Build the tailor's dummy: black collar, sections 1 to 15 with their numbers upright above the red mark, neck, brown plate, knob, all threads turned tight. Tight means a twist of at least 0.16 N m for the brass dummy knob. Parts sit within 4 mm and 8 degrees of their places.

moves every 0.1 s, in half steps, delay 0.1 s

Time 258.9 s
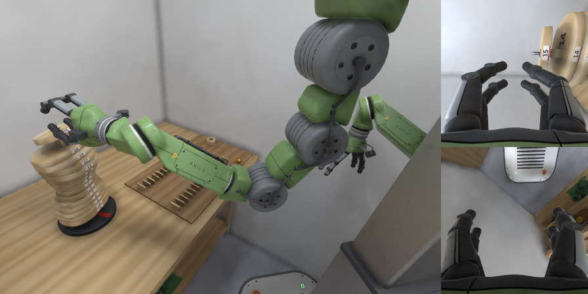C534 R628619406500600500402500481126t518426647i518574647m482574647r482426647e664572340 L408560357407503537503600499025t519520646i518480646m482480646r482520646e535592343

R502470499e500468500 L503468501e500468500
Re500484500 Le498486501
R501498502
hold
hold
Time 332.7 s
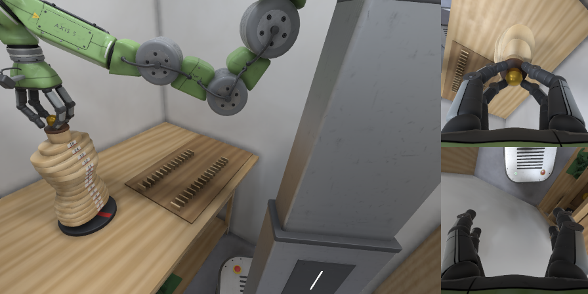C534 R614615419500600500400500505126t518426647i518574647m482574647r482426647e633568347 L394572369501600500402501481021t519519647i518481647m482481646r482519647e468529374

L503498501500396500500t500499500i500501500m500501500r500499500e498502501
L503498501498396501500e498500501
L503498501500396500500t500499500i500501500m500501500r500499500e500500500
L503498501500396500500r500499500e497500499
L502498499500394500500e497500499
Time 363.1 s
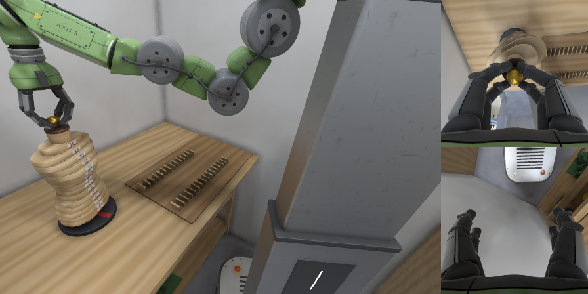C534 R614615419500600500400500505126t518426647i518574647m482574647r482426647e633568347 L394572369500600500561500579004t518510647i518489647m482489647r482513647e468529375

Lt500497498i500505498m500504498r500496498
Lt500490494i500515492m500515492r500484493
Lt500483490i500525485m500525485r500474486
Lt500482490i500523486m500527484r500473485
L503496501501502502500t500488494i500517491m500518491r500484492
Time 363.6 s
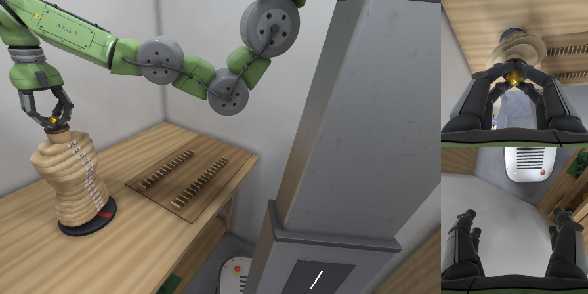C534 R614615419500600500400500505126t518426647i518574647m482574647r482426647e633568347 L394573369500600500561500579000t519506645i518495645m482494645r482506644e468529375

L503494501501532502500t499487494i500518491m500517491
Re500498500 L503494501500570500500t499485492i500521488m500519489r500483490e491518500
L503494501500590500500t499489495i500517491m500516492r500486493
L503494501500594500500t499487493i500520489m500518490r500483491e495504498
L503494501500594500500t499486492i500522487m500521488r500480489
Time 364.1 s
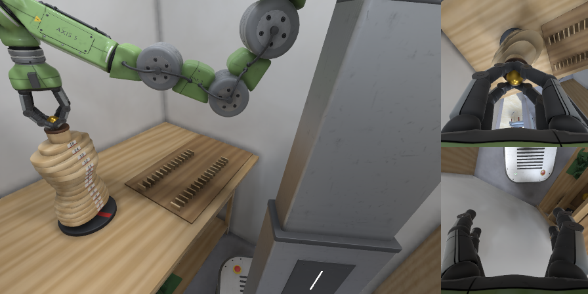C534 R614615419500600500400500505126t518426647i518574647m482574647r482426647e633567346 L394573369500600500592500539000t520504645i518495645m482496644r482505644e468533374

L503494501500594500500t499484491i500525485m500523486r500477487e497496499
L503494501500594500500
L504494500500596500500e496498500
L504494500500596500500t498486492e497496499
L504494500500594500500i500525485e496496500
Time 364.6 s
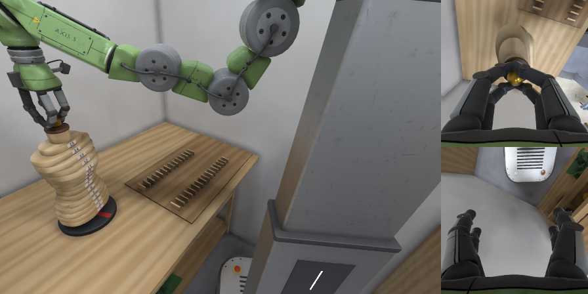C534 R614615420500600500400500505126t518426647i518574647m482574647r482426647e633567346 L393573370500600501588500452000t521500643i518496645m482498644r482504644e467533374

L504494500500594500500e496496500
L504494498500596500500m500522486e496494500
L504494498500596500500e498494501
Re501506502 L504494498500592500500r500477487
L504494498500562500500e496498502
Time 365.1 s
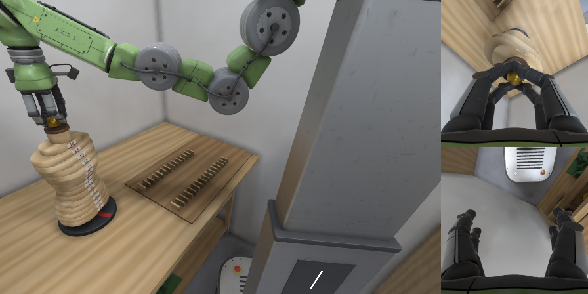C534 R614615420500600500400500505126t518426647i518574647m482574647r482426647e633567346 L394573370501600501519501402000t521499643i518495646m482499644r482504644e467533374

L504494498500526500500
Lt497488493i500527483
hold
hold
L503494496498508501500
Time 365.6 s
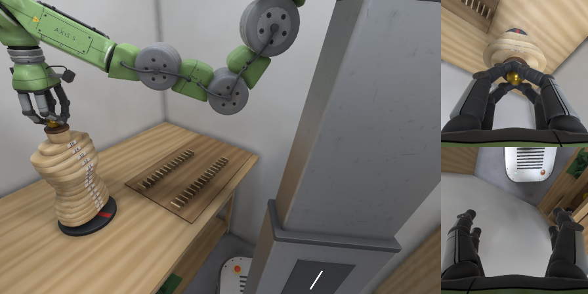C534 R614615420500600500400500505126t518426647i518574647m482574647r482426647e633567346 L394573370501600501499501400000t521499643i518495646m482499644r482504644e467533374

L503494496500518500500
Re501502502 L504494498501524502500e502490499
L503494496501526502500
L503494496500526500500t497489494i500526485m500520488r500479488
L503494496500526500500i500527484m500521487
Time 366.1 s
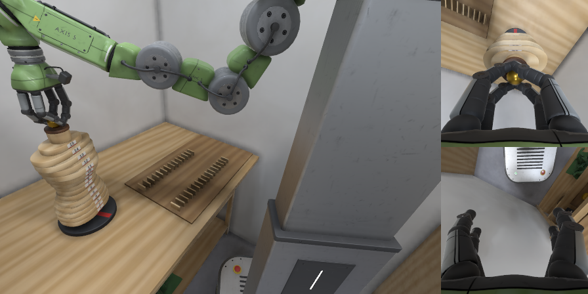C534 R614615420500600500400500505126t518426647i518574647m482574647r482426647e633567346 L394573370501600501477501403000t521499643i518494647m482499644r482504644e467532374

L504494498498526501500t497488493i500529482m500522486r500477486
Re501502502 L504494498498526501500e500496500
L504494498500526500500
L504494498501526502500
L503494496501526502500
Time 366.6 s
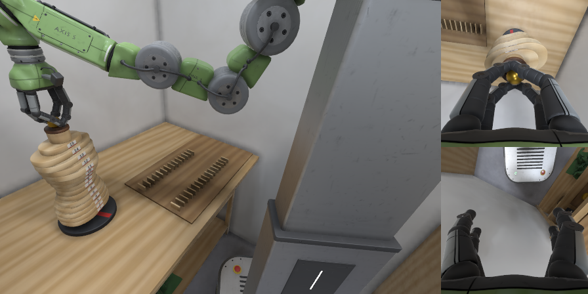C534 R614615420500600500400500505126t518426647i518574647m482574647r482426647e633568347 L394573370501600500454501411000t521499643i518492648m482499644r482504644e467532374

L504494498500528500500m500523486
L504494498500526500500
L503494496500526500500
L503494496500526500500
L504494498500526500500i500532480
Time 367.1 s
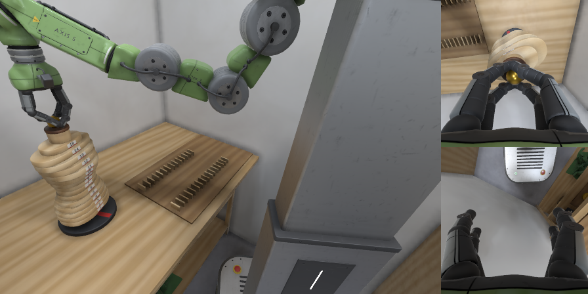C534 R614615420500600500400500505126t518426647i518574647m482574647r482426647e633568347 L394572370501600500432501427000t521498642i518491648m482499644r482505645e467533374

L504494498500526500500
L504496498500528500500
L503496496500528500500r500475485
L503496496500526500500
L503496496500526500500
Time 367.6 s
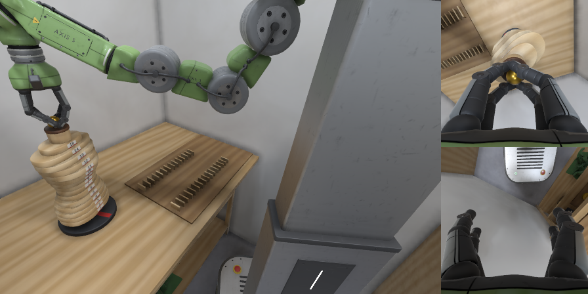C534 R614615420500600500400500505126t518426647i518574647m482574647r482426647e633568347 L394572370501600500417501444000t521497642i518491648m482499644r482506645e466534374

L504496498500526500500t497489494
L503494496501522502500
L503494496501514502500
L503496496500510500500r500473484
L503496496500510500500
